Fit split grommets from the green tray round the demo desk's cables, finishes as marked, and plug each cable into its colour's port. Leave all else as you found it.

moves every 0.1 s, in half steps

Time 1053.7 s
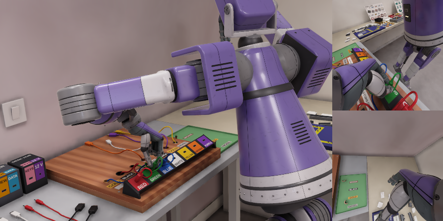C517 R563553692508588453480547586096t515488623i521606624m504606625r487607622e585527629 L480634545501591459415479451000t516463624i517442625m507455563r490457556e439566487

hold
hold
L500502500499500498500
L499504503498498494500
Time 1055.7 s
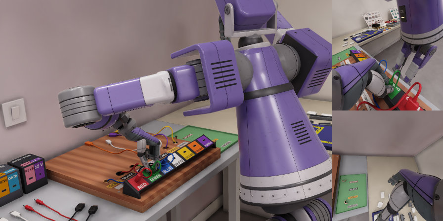C517 R563553692508588453480547586096t515488623i521606624m504606625r487607622e585527629 L477638546506592462411488456000t518463624i516442625m507455563r490457556e439568489

L498502501
hold
L497504499
L496508500
Lt500474488
hold
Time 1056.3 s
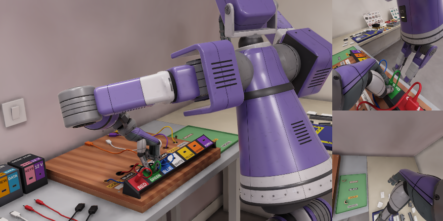C517 R563553691508588453480547586096t515488623i521606624m504606625r487607622e585527629 L477639546506592462411488456000t518463624i516442625m507455563r490457556e439568489

hold
L498504501499496503500t499484494i503518493
L500502500495492504500t500497499i501503499
Lt500501500i500499500
L498502501499498503500t501501500i500499500
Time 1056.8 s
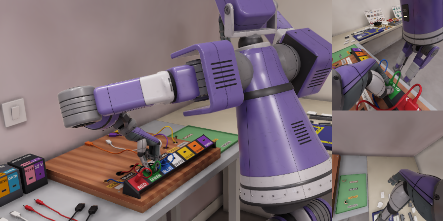C517 R563553692508588453480547586096t515488623i521606624m504606625r487607622e585527629 L477638546506592460413485453001t518465624i516441625m507455563r490457556e439568489

Lt500501500i499498500
L500500500t500502500i499498500
L499492503t499506500i500495500m500501503r500501503
L499482507t498506500i500496500m500500504r500501505
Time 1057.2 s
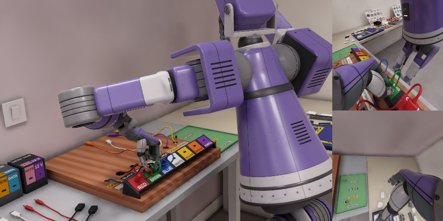C517 R563553692508588453480547586096t515488623i521606624m504606625r487607622e585527629 L477638547505592461413485453006t518468624i515438625m507456564r490457557e439568489

L499470513t498504500m500502505r500501505
L499460518t498501500m499500507r500501505
L498464516r500501504
L499478509t499500500m500499504r500502504
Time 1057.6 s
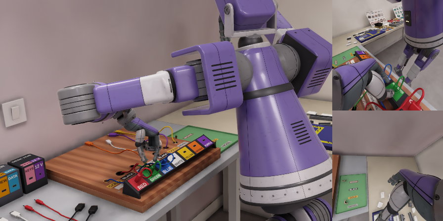C517 R563553692508588453480547586096t515488623i521606624m504606625r487607622e585527629 L477631550505592461413485453011t516471624i516435625m506457571r490459563e438567490

L500490504m500500502
Lm500500502
L500500500
hold
L498498501t499503500i499497500
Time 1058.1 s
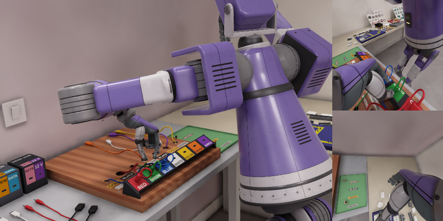C517 R563553692508588453480547586096t515488623i521606624m504606625r487607622e585527629 L477629550505592461413485453011t516471624i516435625m506456574r490460566e438567490

L496490506503500501500t499504500i499496500
L491476515505498502500t500504500
L479454528508496503500t500502500i500498500
L466438542514496507500
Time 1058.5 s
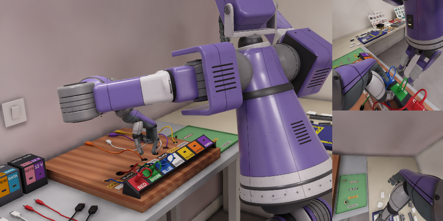C517 R563553692508588453480547586096t515488623i521606624m504606625r487607622e585527629 L474624554504593464414485451017t515475624i515431625m506456574r490460566e438565491

L449442564524492512500
L436460585532490515500e495486519
L427486595536490520500e495492524
L423504601540488523500e495500526
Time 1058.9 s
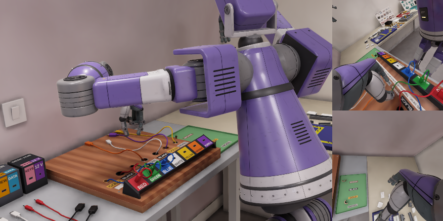C517 R563553692508588453480547586096t515488623i521606624m504606625r487607622e585527629 L461615572496599485419488443017t515475624i515431625m506456574r490460566e437563495

L422512604541488522500e497508529
L420512604542490524500e498510531
L420514604541490526500e497512536
L423518601537490526500
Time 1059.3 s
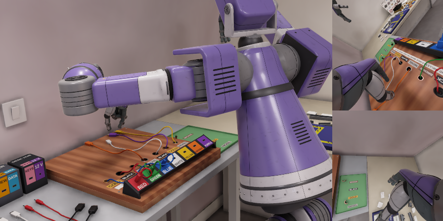C517 R563553692508588453480547586096t515488623i521606624m504606625r487607622e585527629 L443617596479597514426494433017t515475624i515431625m506456574r490460566e436564502

L428526597534492525500
L430534594531494522500
L438544582525494518500
L443552576519496516500
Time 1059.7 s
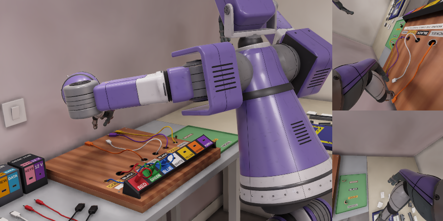C517 R563553692508588453480547586096t515488623i521606624m504606625r487607622e585527629 L428624616464588532430498429017t515475624i515431625m506456574r490460566e437571513

L448556569517496515500e514534561
L451558566513496512500
L454554562513498512500
L459552554511498511500
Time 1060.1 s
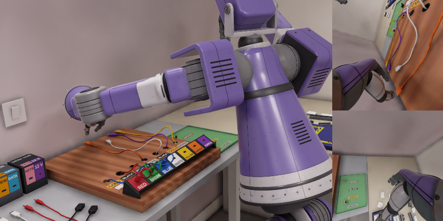C517 R563553692508588453480547586096t515488623i521606624m504606625r487607622e585527629 L417635631457580541432500427017t515475624i515431625m506456574r490460566e442579528

L470538538508498508500
L484524524504498505500
L493514509
L499506503501500502500
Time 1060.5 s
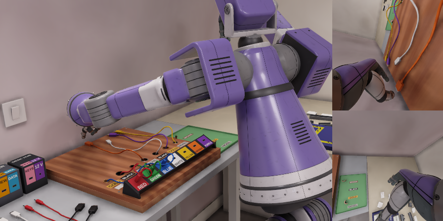C517 R563553692508588453480547586096t515488623i521606624m504606625r487607622e585527629 L412640637453577543433500426017t515475624i515431625m506456574r490460566e446584536

L500502500
hold
hold
L500506500
L500512500500498500500
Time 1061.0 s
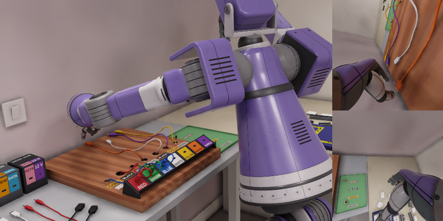C517 R563553692508588453480547586096t515488623i521606624m504606625r487607622e585527629 L412641637453577543432500426017t515475624i515431625m506456574r490460566e446585536

L500522500
L499530498501496502500
L499530498
L500524500
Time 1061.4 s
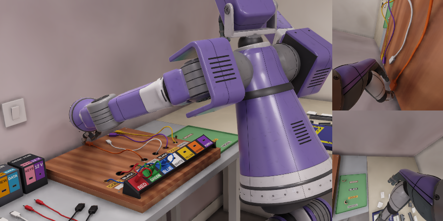C517 R563553692508588453480547586096t515488623i521606624m504606625r487607622e585527629 L412646637451577542434500425017t515475624i515431625m506456574r490460566e448588537

L501516502
L500510500
hold
hold
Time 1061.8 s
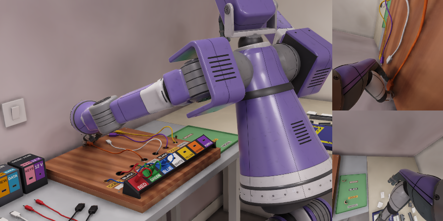C517 R563553692508588453480547586096t515488623i521606624m504606625r487607622e585527629 L412649637451576542434500425017t515475624i515430625m506456574r490460566e449589537

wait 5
Lt500495500i500505500
hold
L500502500t500495500i500506500
Lt500496500i500506500
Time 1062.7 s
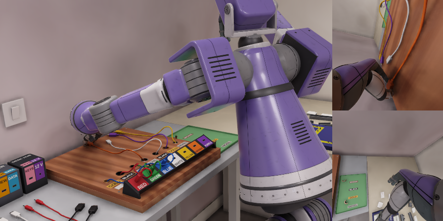C517 R563553692508588453480547586096t515488623i521606624m504606625r487607622e585527629 L412649637451576542434500425010t515470624i515435626m506456574r490460566e449589537

Lt500496500i501506500
Lt500496500i501508499
Lt501491497i502513496m500500499r500499499
Lt502480492i504522491m500500497r500500497
Lt504471487i506530486
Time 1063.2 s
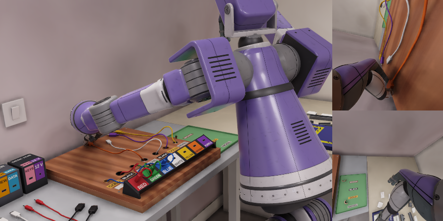C517 R563553692508588453480547586096t515488623i521606624m504606625r487607622e585527629 L412649637451576543434500425007t515469624i515438626m506456573r490460565e449589537

Li505528487m500500497r500500497
Li505529487m500500497r500500497
Lt503472489m500500497r500500497
L499504498i504529487m500500497r500500497
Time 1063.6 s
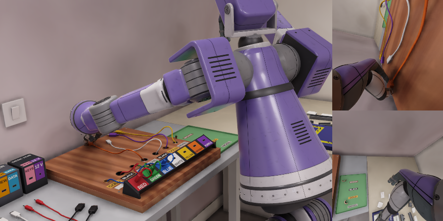C517 R563553692508588453480547586096t515488623i521606624m504606625r487607622e585527629 L412648637451576543434500425006t515468624i517438626m506456569r490460561e449589537

hold
L501500497m500500497r500499497
L503492497
L505476496m500500497
